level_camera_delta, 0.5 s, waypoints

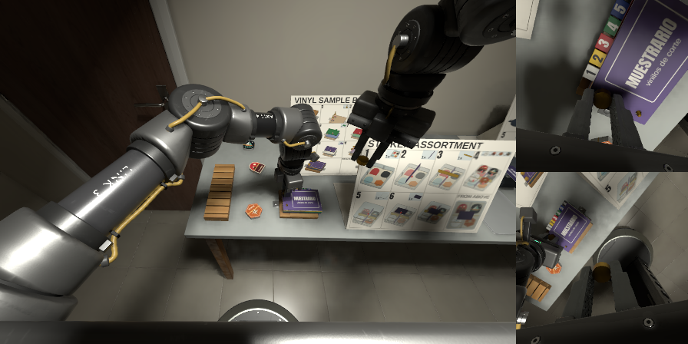R 220 291 282, 0 100 0, 77 0 -64, 21. L 98 565 389, 0 100 0, 21 0 -98, 21. Base. Head 0 50. Camera 617, 0 77 64, 100 0 0

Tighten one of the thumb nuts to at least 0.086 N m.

R500500500500500500479 L500500500500634500479
